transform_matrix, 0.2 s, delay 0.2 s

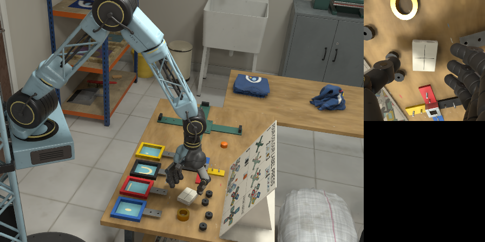R 556 -292 77, 0 0 -100, -57 82 0, 79, tips 0 -53 176, 30 50 178, 0 50 178, -30 50 178. Base. Camera -27 -1409 1117, 37 77 -52, 92 -39 7
matrix: -0.822 -0.569 -0.003 0.556 -0.569 0.822 -0.004 -0.292 0.005 -0.002 -1.000 0.077; gripper: 0.079; thumb: 0.000 -0.053 0.176; index: 0.030 0.050 0.178; middle: 0.000 0.050 0.178; ring: -0.030 0.050 0.178
base: 0.000 0.000 0.000

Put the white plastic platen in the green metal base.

matrix: -0.822 -0.569 -0.001 0.554 -0.569 0.822 -0.005 -0.291 0.004 -0.004 -1.000 0.060
base: 0.000 0.000 0.001
